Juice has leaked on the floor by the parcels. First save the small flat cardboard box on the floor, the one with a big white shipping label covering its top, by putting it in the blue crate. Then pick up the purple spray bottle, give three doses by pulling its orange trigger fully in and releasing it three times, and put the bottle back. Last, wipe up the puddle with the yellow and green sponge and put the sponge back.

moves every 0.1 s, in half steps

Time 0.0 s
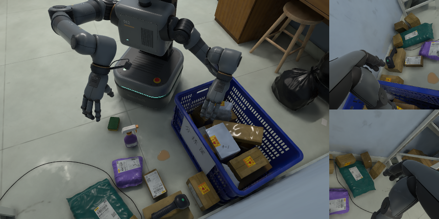C556 R449654355500600500461500408096t517487622i529606624m506607625r482607621e400621443 L560674374500600500538500593096t517513622i529394623m506393625r482393621e589691452

hold
Lt500501499i500498499
Lt500508497i501491496m500495498r500498499
Lt500515492i502484491m500490494r499492495
Lt500519489i502479486m500482488r498485490
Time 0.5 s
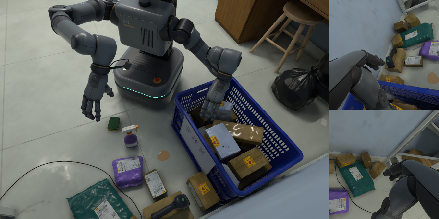C556 R449654355500600500461500408096t517487622i529606624m506607625r482607621e400621443 L560674374500600500538500593096t517521619i530387621m506388622r482390619e589691452

R500500500 Lt500516488i502483487m500482486r498483488
hold
Lt500505495i501496494m500493494r499492494
Lr499494495
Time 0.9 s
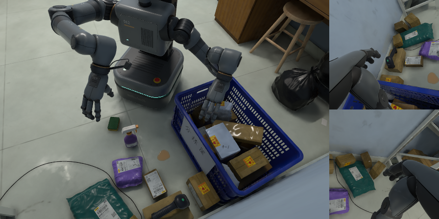C556 R449654355500600500461500408096t517487622i529606624m506607625r482607621e400621443 L560674374500600500538500593096t517536607i532371608m506370608r480373607e589692452

Lt500500499i500501500m500500501r500499499
L485500493496498497500t500494505i499508508m500507506r501508507e511486504
L461502480493492493500t500491509i499511510m500512510r501512510e524470505
L436506465488486487500t500488509i499512509m500513509r501513509e524462491
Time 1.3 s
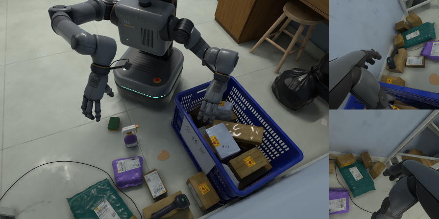C556 R449654355500600500461500408096t517487622i529606624m506607625r482607621e400621443 L556674372503600498535501594096t517532611i531377613m506376614r480378612e591688452

L418508451483482484500t500488507i499508505m500511508r501507504
L405508446479482482500t500491504i499507504m500505503r501505503
L401508443479480482500t500498501i500501500m500499499
L401508443479480482500t500498501i500505502m500502500e484446409
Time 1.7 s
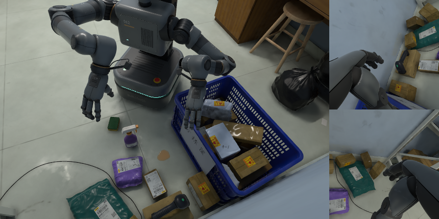C556 R449654355500600500461500408096t517487622i529606624m506607625r482607621e400621443 L537676360517598487523509597096t517520619i530386619m506385620r481386617e594677441

L404510442477480481500t500505497i500501501m500502501e465452399
L405514442477482483500t500500499e449462400
L408518441479484484500m500501501
L408528441481490484500t500497502
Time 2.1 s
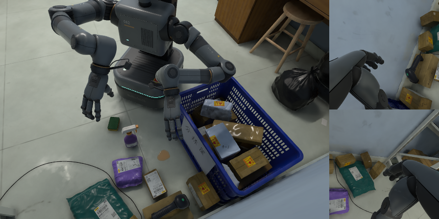C556 R449654355500600500461500408096t517487622i529606624m506607625r482607621e400621443 L517679348532592476512522597096t517521617i530387620m506387621r481387617e583669420

L412542442485498485500t500490504i500507503m500504502
L421558445489506485500t500498501i500501500m500500501
L431572449493514486500m500499500
L445586456498524489500e471518490
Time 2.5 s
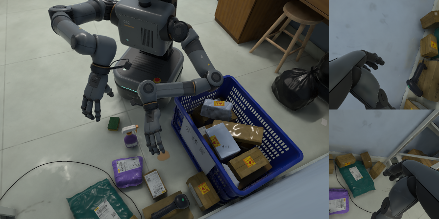C556 R449654355500600500461500408096t517487622i529606624m506607625r482607621e400621443 L501690336541585467517528594096t517517619i530390620m506388622r481387617e568674409

L462596464504532493500e497514505
L479594473509536496500i500499500e512510513
L490592480511538496500
L499586485513536498500
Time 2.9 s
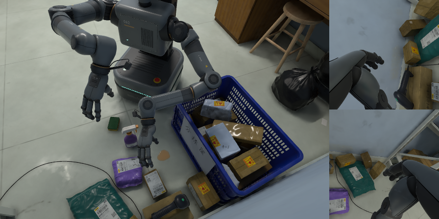C556 R449654355500600500461500408096t517487622i529606624m506607625r482607621e400621443 L495710329537585462541522588096t517518619i530388620m506387621r481387617e568676410

L504584489514536501500
L506580489514536501500
L506578489514538501500
L508578489514536501500e511492504
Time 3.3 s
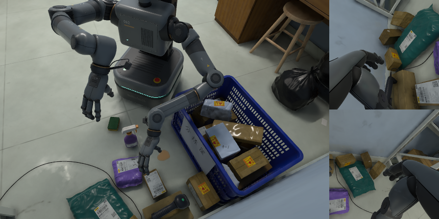C556 R449654355500600500461500408096t517487622i529606624m506607625r482607621e400621443 L495728327527589462564513576096t517519619i530388620m506387621r481387617e572677414

L509578487512536500500
L507578487513536498500
L508580489515536499500
L508580489514534501500
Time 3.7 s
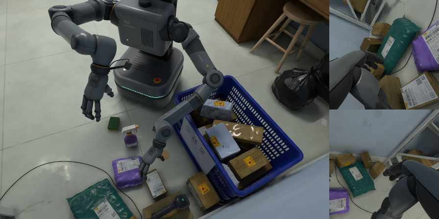C556 R449654355500600500461500408096t517487622i529606624m506607625r482607621e400621443 L496745325519592466582504557096t517519619i530388620m506387621r481387617e571675412

L507580487512534500500
L505568487510530500500
L506550489508522500500
L503530495506514499500
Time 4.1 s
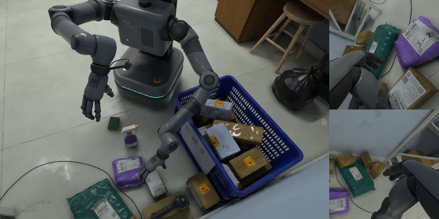C556 R449654355500600500461500408096t517487622i529606624m506607625r482607621e400621443 L497761323512595470593500538096t517519619i530388620m506387621r481387617e564672406

L500512498
L500500500500500500500
L502500500
hold
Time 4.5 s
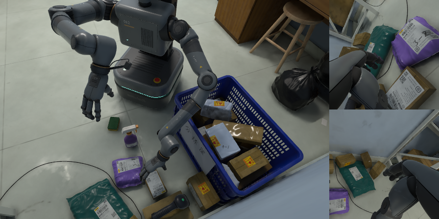C556 R449654355500600500461500408096t517487622i529606624m506607625r482607621e400621443 L497762323511595471593500536096t517519619i530388620m506387621r481387617e562671405

hold
R500506500 L500506500
R500520500e500518500 L500520500e498514498
R500536500e500536500 L500536502e500532498
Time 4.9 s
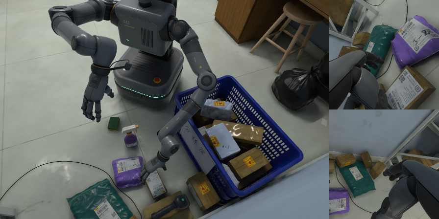C556 R449655355500600500461500408096t517487622i529606624m506607625r482607621e400622443 L497763322511595471593500536096t517519619i530388620m506387621r481387617e562672404

R500542500e500544500 L500544502e502542500
R500536500e500540500 L500536500e502538500
R500526500e500528500 L500524498e502528500
hold
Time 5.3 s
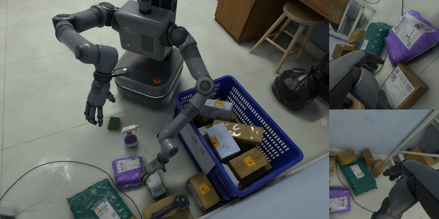C556 R449664355500600500461500408096t517487622i529606624m506607625r482607621e400631443 L497773323511595471593500536096t517519619i530388620m506387621r481387617e562680404

hold
R500498502
hold
hold
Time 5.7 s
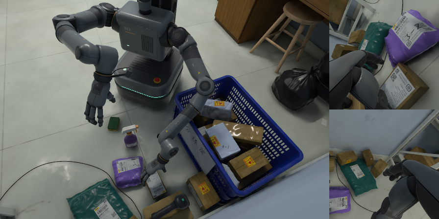C556 R449664355500600500461500408096t517487622i529606624m506607625r482607621e400631443 L497772323511595471593500536096t517519619i530388620m506387621r481387617e562680404

L501512486
L501526474
L497534473
L500538478
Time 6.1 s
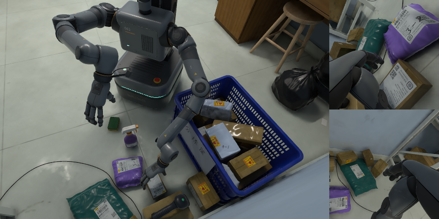C556 R449664355500600500461500408096t517487622i529606623m506607625r482607621e400631443 L497777319511595471593500536096t517519619i530388620m506387621r481387617e556682402

L500538488
L501536496
L502532498
L500526498
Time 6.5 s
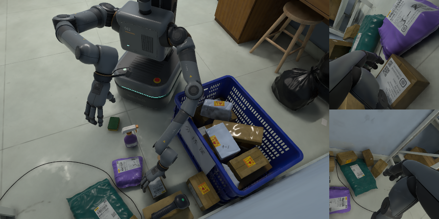C556 R449664355500600500461500408096t517487622i529606624m506607625r482607621e399631443 L497785317511595471593500536096t517519619i530388620m506387621r481387617e549687402

L500516500
hold
hold
hold
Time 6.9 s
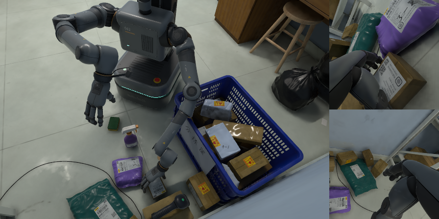C556 R449664355500600500461500408096t517487622i529606624m506607625r482607621e400631443 L497787317511595471594500535096t517519619i530388620m506387621r481387617e547689403

Lt500494503i499506503m500506503r501505503
Lt500489505i499511505m500512503r501511504
Lt500489504i499512504m500512502r501512503
Lt500490502i499510502m500510501r501511501
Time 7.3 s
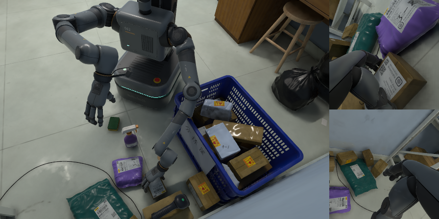C556 R449664355500600500461500408096t517487622i529606624m506607625r482607621e400631443 L497787317511595471593500536096t517511622i529396624m506397624r482397621e547689403

Lt500503499i500496499m500511501r501511500
Lt500501500i500503501m500501500r500505500
Lt500493502i499509502m500499500
Lt501482504i499515503m500501500
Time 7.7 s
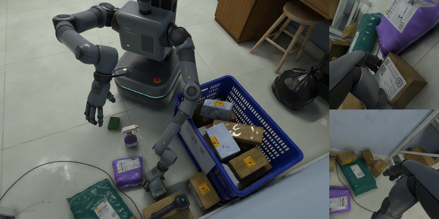C556 R449664355500600500461500408096t517487622i529606624m506607625r482607621e400631443 L497787317511595471593500535095t516512622i529398624m506403625r483405621e547689403

Lt501480503
L500500500t502477504i499515501m500508500r500502500
Li499516501r501506500
Lt502481503m500507500
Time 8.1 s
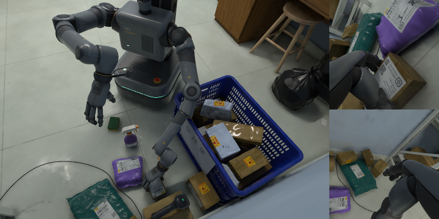C556 R449664355500600500461500408096t517487622i529606624m506607625r482607621e400631443 L497787317511595471593500536086t516506624i528403625m506405625r483407621e547689403

Lr500502500
L500496500
L500488500
L498472500
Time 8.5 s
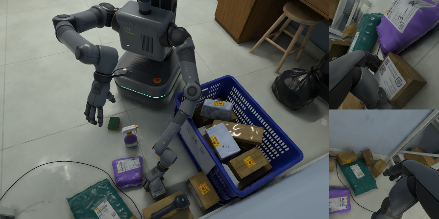C556 R449664355500600500461500408096t517487622i529606623m506607625r482607621e400631443 L497786317511595471594500535085t516506624i528404624m506406625r483407621e548688402

L498456500e530462492
L506434501500498502500e547448491
L517412505500494502500
L526400511500492500500
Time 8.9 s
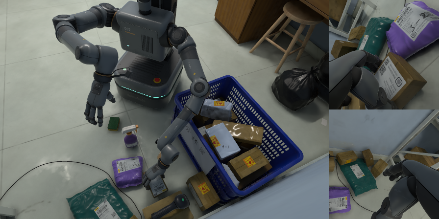C556 R449664355500600500461500408096t517487622i529606623m506607625r482607621e400631443 L499773317512595471593500537085t517506624i528404624m506406625r483407621e558678401

L532396515500490500500
L536396515500488500500
L540396514500488500500
L540396514500488500500
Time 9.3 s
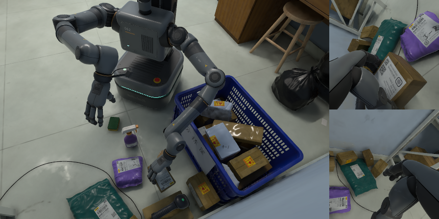C556 R449664355500600500461500408096t517487622i529606623m506607625r482607621e400631443 L506751320515595471589500545085t517506624i528404624m506406625r483407621e573666407

L538396514500488502500
L540398514500490500500
L544398517500490500500
L549402522502492500500
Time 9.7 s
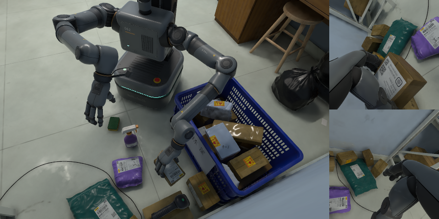C556 R449664355500600500461500408096t517487622i529606624m506607625r482607621e400631443 L515729323517594471586500552085t517506624i528404624m506406625r483407621e583653414

L556406527502494500500
L565416533502496498500
L572424539502500498500
L576434546502504498500
